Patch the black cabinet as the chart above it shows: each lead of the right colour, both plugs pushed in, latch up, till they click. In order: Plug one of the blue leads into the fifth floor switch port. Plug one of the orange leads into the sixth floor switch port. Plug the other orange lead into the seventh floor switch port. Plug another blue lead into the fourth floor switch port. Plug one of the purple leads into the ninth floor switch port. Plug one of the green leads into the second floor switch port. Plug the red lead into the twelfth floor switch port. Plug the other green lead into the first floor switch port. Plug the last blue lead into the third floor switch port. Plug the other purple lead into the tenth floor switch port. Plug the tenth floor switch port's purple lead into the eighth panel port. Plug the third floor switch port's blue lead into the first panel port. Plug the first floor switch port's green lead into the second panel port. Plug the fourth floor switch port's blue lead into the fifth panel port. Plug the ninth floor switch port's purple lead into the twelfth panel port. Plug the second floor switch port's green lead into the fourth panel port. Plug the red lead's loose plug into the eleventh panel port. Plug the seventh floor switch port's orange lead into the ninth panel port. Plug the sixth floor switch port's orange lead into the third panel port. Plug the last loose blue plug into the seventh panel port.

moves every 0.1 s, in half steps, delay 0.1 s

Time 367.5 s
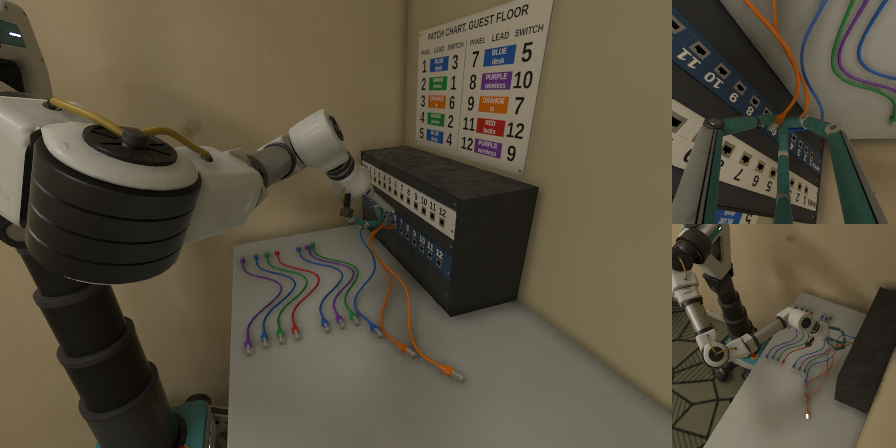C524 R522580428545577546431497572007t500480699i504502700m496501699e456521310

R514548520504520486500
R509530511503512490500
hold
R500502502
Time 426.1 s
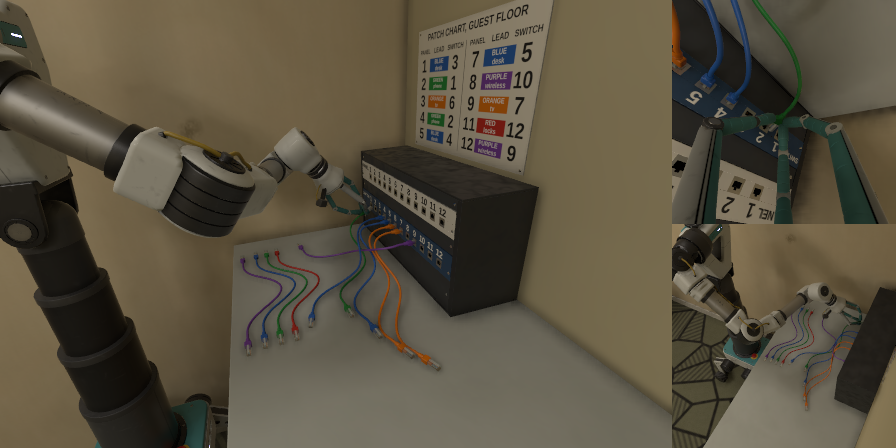C524 R512587471553573543438499579007t500480698i504502700m496501700e454530352

R506496503505500509500
R512496502508500515500
R516496500508500515500
R512498500
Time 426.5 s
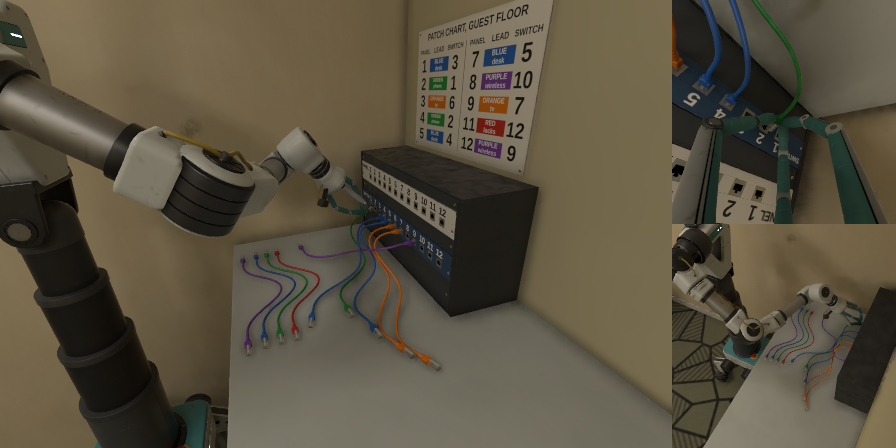C524 R513587472550574544439495579007t500480698i504502700m496501700e455530351

R508502497
R505506495
hold
hold
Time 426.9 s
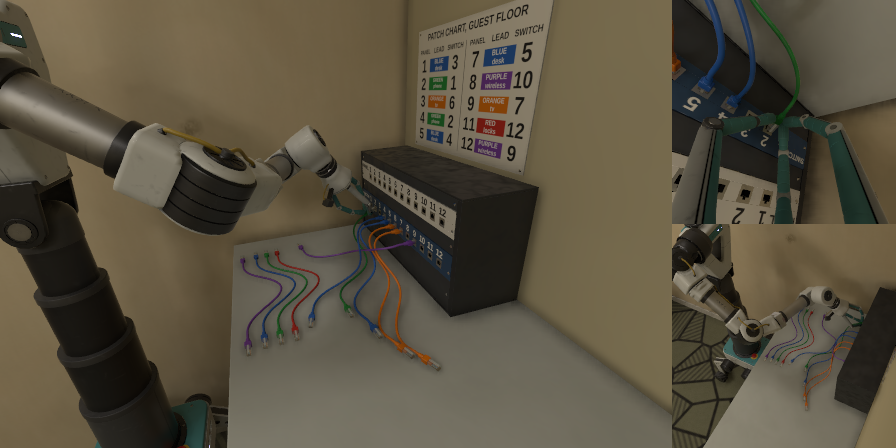C524 R515587471547575546439491578007t500480698i505502700m497501700e455529351

hold
R498500500
hold
hold
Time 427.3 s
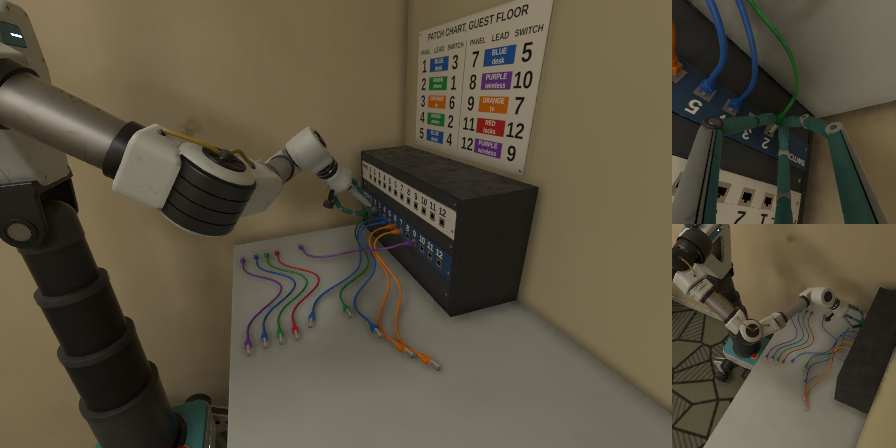C524 R515588471547575546439491578007t500480698i505502700m497501700e455529350

hold
R499496504495508509500
R503492508491514519500
R504488513488518529500t500509498i484492493m515492493
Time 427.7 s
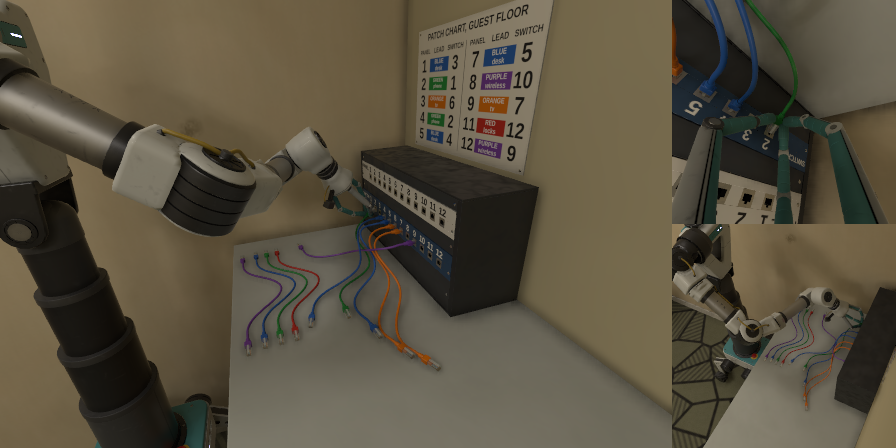C524 R515588471547576545440490579007t500480698i505502700m497501700e455529351

R504486513488518531500i484493493m513492494
R504486513490520531500
R504484513492522527500t500510498i482491492m515491493
R504486513495524520500t500511497i480490491m517490492
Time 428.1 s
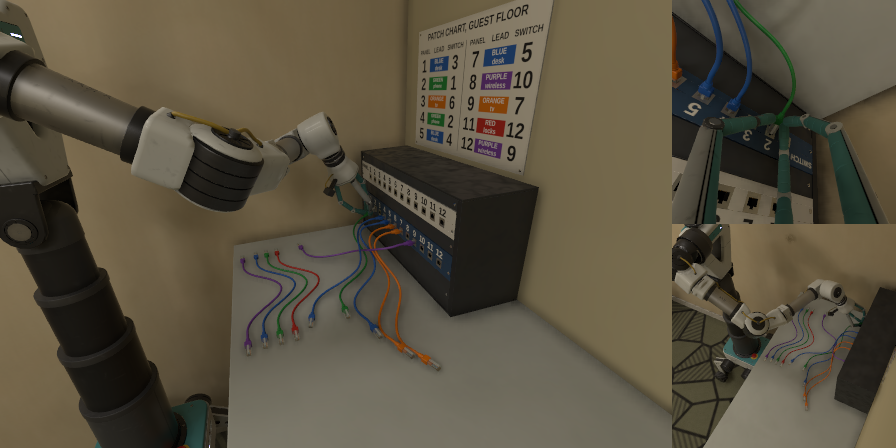C524 R516587472538586535450487586007t500480698i506502700m498501699e457524360

R504486513498524512500t500513496i479489490m518489491
R504488513499518504500i478490490
R505490511498512500500
R505494511499508496500
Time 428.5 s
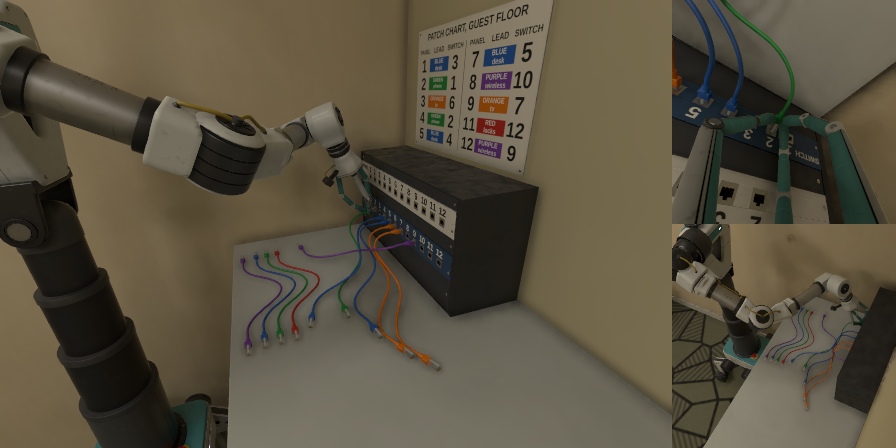C524 R516585473534590528464484592006t500480699i506501700m499501699e456521368

R505494509501506494500
R505496507501506492500
R505496505501506492500
hold
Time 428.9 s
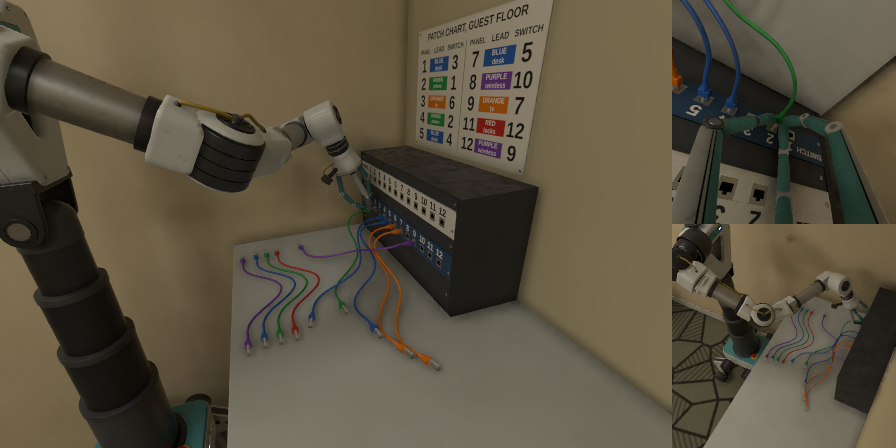C524 R517585474537589527468485594006t500480699i506501700m498500699e456521370

R503496504
hold
hold
Rt500495499i500502499m496503500
hold
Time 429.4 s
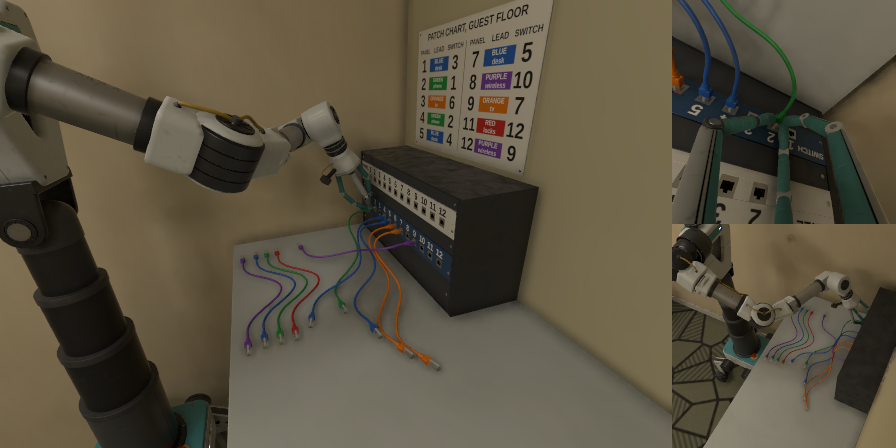C524 R517585474539589526469486594006t500479699i506501700m498500699e455521370

Rt500495500
Rt500494501m497502501
Rt500497501m495503502
Rt500500501m493504503
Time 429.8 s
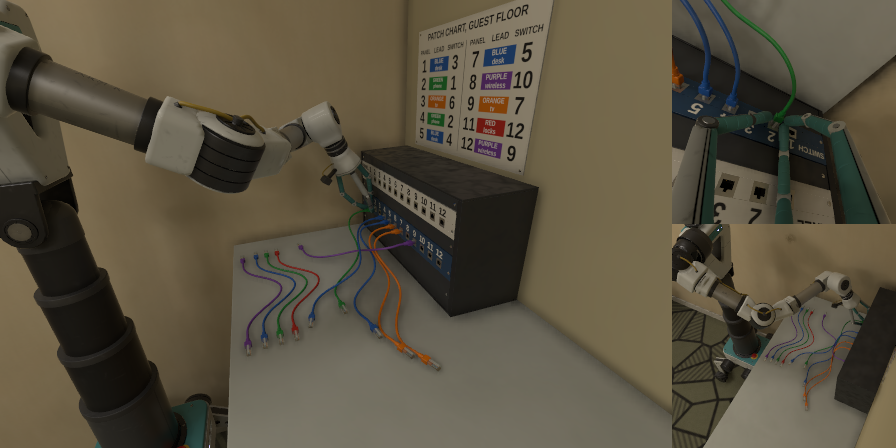C524 R518585474539588526469486594014t500473698i507503700m496502699e456521370

Rt500502500m492505503
hold
Rm493503501
Rm494501500
Ri499500500m495500500
Rm494500500
Rm494499501
Rm493500502
R496498499496496499500t500503501i495498500m502499501
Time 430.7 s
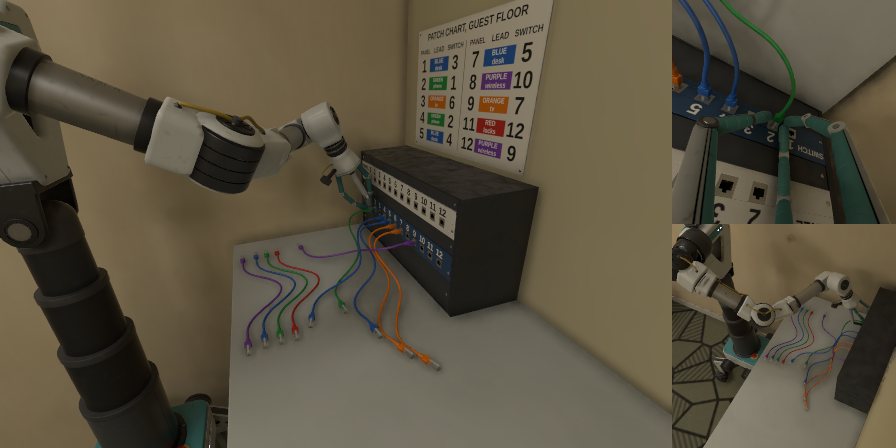C524 R517585474539588526469486594014t500473699i507503700m495503699e455521370

R490500499490490499500
R480502495482484498500t500504501m503498500
R471504492476480497500t500505500i497499499
R471504492478482497500t500506500
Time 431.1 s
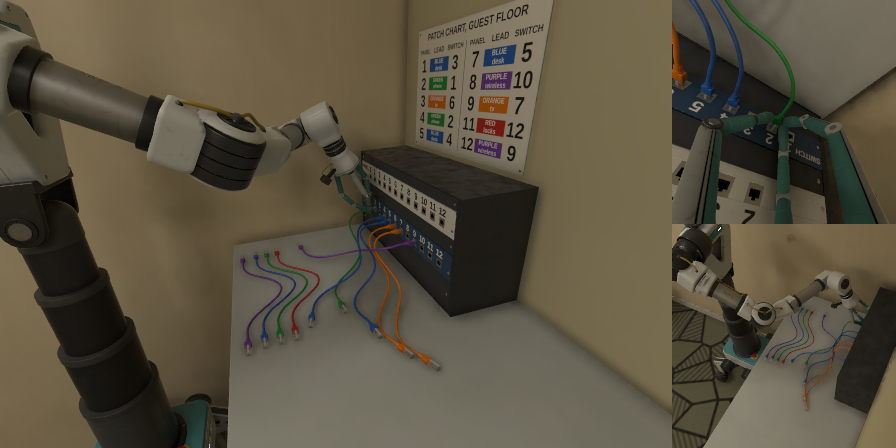C524 R516585473538589523463492593010t500477700i505502700m494502700e456520370

Rt500508498i488494495m512494495
R490500499492496499500t500521492i471484484m530484484
Rt500523491i466483482m533483482
R496498499t500517493i471487485m528486485
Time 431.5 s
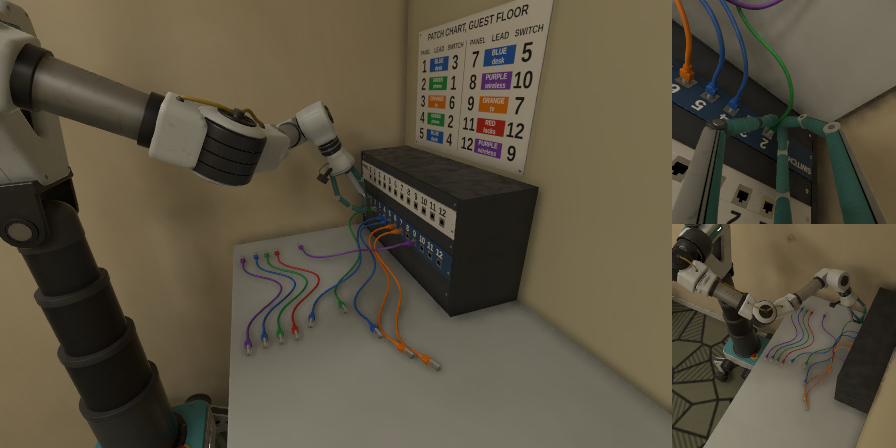C524 R513586472538591518457500590003t500484698i503499699m496499699e456519372

Rt500521492i467484482m533484482
Rt500525490i463482478m537482478
R498498500t500529488i458479474m541479474
Rt500532485i454477469m545477469
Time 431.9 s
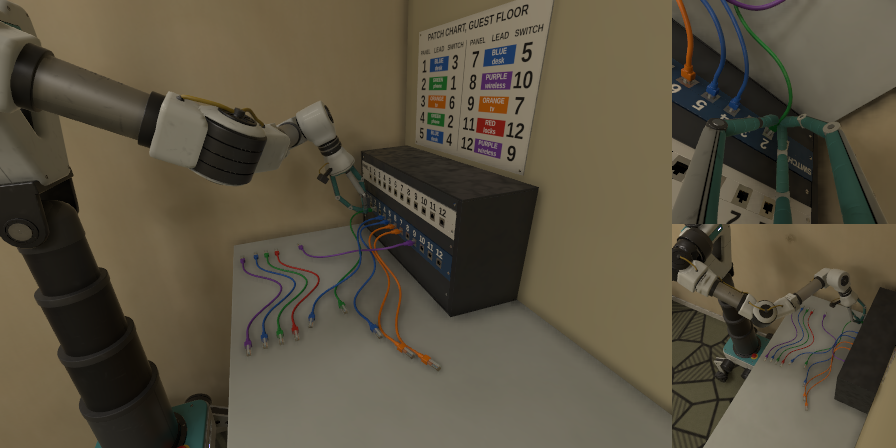C524 R513586471538591518457500590003t500485698i503498699m496499699e456519372

Rt500536483i450475465m549475465
R500498502
R502496502
R505496505
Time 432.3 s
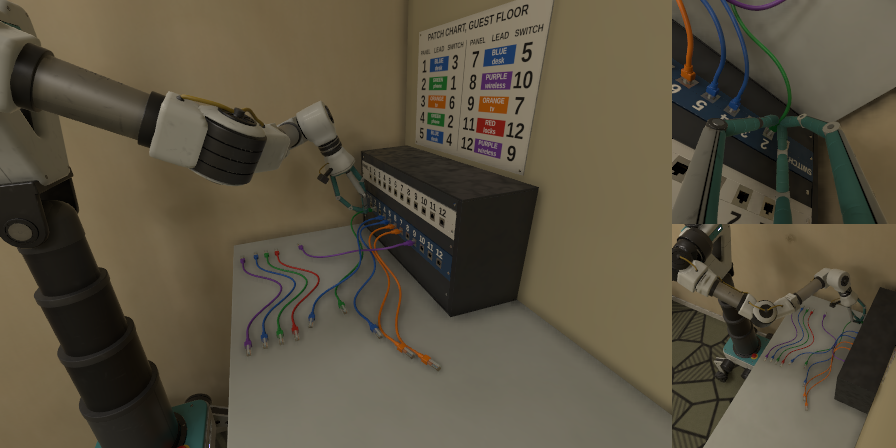C524 R514586471538591518457500590002t500485698i503498699m497499699e456519372

R509496505
R513496506
R517496506
R519494507
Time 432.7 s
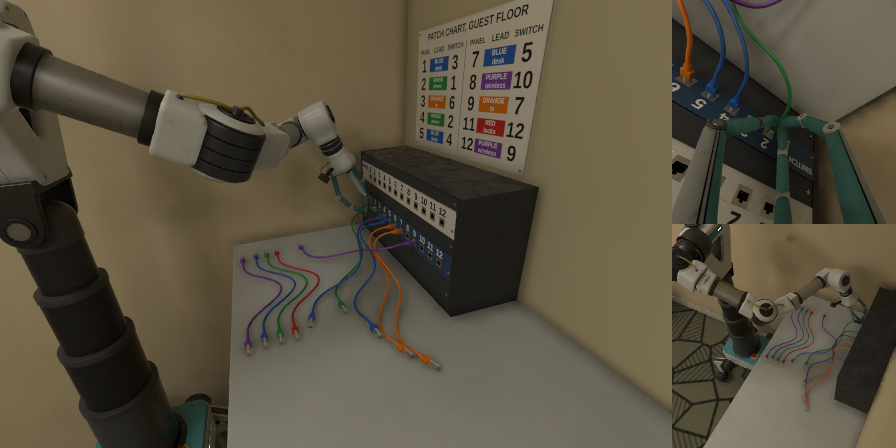C524 R514586472538591517457500590002t500485698i503498699m497499699e456518373

R521494507i450475465m548475466
R524494505
R524494505
hold
